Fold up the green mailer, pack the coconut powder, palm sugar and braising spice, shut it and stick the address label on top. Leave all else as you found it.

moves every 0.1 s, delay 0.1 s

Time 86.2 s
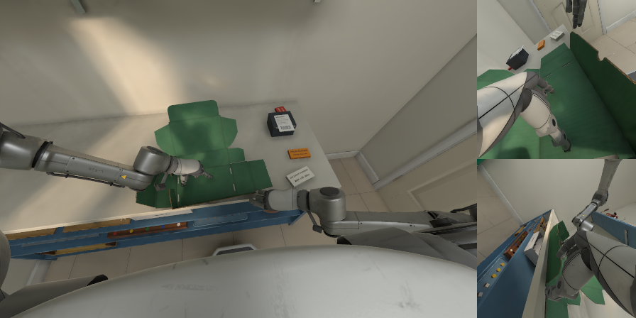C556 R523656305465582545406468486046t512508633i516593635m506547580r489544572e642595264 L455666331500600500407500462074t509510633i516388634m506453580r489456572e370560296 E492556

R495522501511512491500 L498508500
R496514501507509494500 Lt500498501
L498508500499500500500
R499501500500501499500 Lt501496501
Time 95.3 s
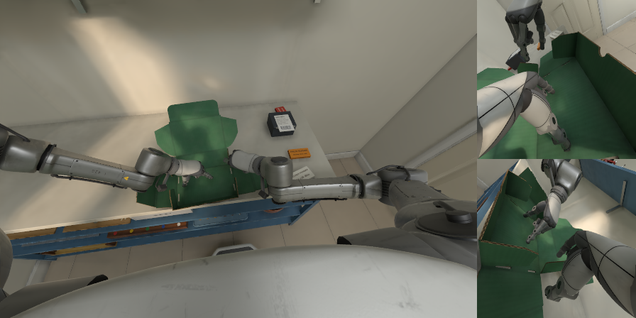C556 R499647341486587547408471526046t512508633i516594635m506547580r489544572e616607300 L455667331501600500407501462072t509510633i516390635m506453580r489456572e370561296 E492556

hold
hold
R500500500
hold
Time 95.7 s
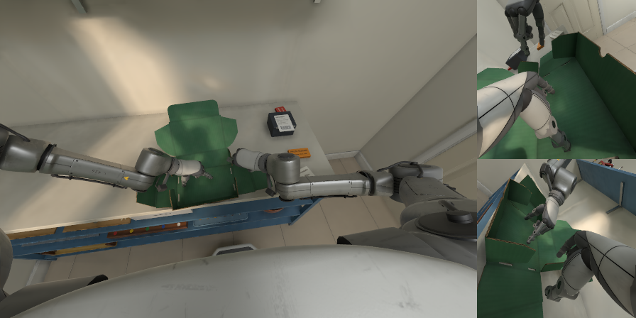C556 R501646341484588545408470526046t512508633i516594635m506547580r489544572e618604300 L456667331501600500407501462073t509510633i516390635m506453580r489456572e370561296 E492556

hold
hold
hold
Lt501489503
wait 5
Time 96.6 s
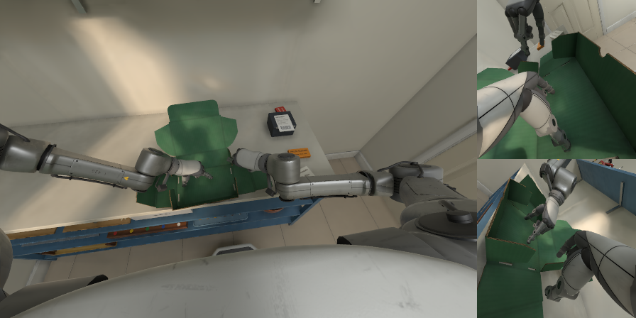C556 R501646341484588545408471526046t512508633i516594635m506547580r489544572e618604300 L455667331501600500407501462072t509510633i516390635m506453580r489456572e370561296 E492556

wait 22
Li500512502
hold
hold
hold
hold
hold
hold
hold
Lt502490502
hold
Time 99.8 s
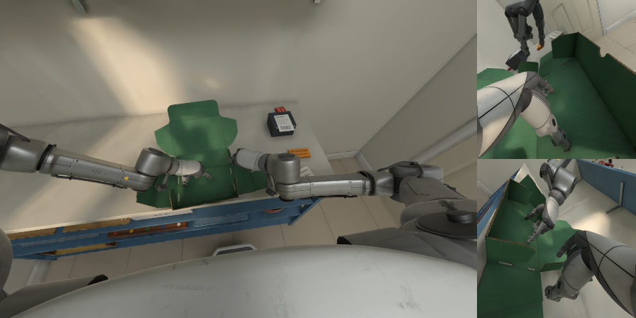C556 R501646341484588545408471526046t512508633i516594635m506547580r489544572e618604300 L456667331501600500407501462072t509510633i516390634m506453580r489456572e370561296 E492556

Lt501491502
Lt501491502i501512503
Lt501492502
R500499500499500500500t499499501i500501501 Lt501494501
R499497501494502503500t499495501i500505501 Lt501495501
R498495502488505507500t498492500i500508500
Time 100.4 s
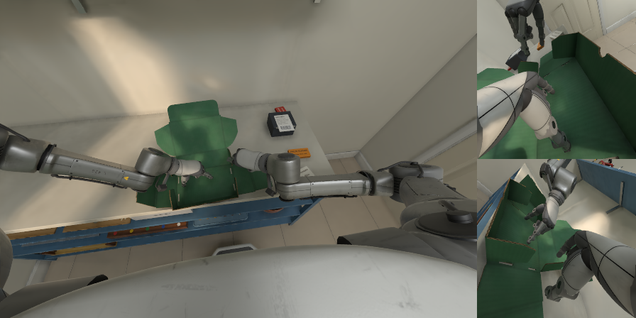C556 R501646341484588544408471526047t512508633i516594635m506547580r489544572e618604300 L456667331501600500407501462073t509511632i516390635m506453580r489456572e370561296 E492556

R498494503485507508500t498490500i500510500
R498494503485507509500t498490500i500510500
R497494503485507509500t499491500i501509499
R498495503484508509500t499494499e501495503
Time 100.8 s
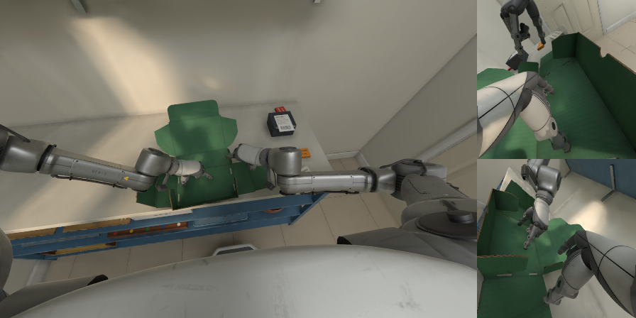C556 R500644341478593529414467539065t510496634i516607635m506547580r489544572e619603301 L456667331501600501407501462073t509512632i516391635m506453580r489456572e370561296 E492556

R498495503484508509500e501495503
R498495504485507509500e501497501
R498495504485507508500
R498496504485507508500
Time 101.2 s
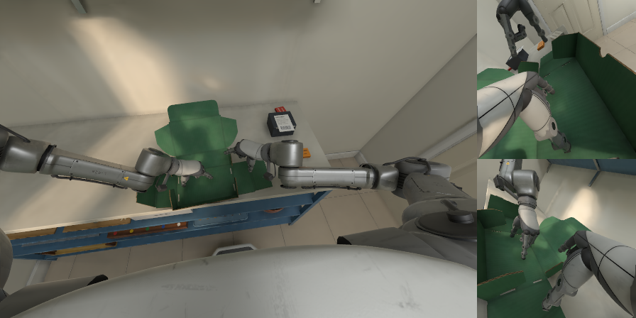C556 R499642342468594510423468556074t509490633i517612634m506547580r489544572e620601301 L456667331501600501407501462073t509512632i516391635m506453580r489456572e370562296 E492556

R497496504485508509500
R497497504485508509500
R497497504485508509500
R497499505485507509500
